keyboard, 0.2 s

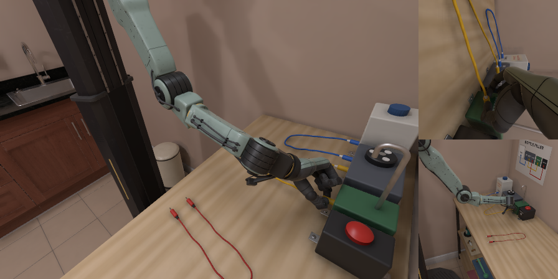R 286 469 358, 56 68 -46, 64 -1 77, 3, tips 22 40 128, 28 70 132, 8 55 75, -14 52 67. Base. Camera 520, -5 56 83, 100 9 0

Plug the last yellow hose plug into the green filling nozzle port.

> a5 r10 w2 index 0 2 0
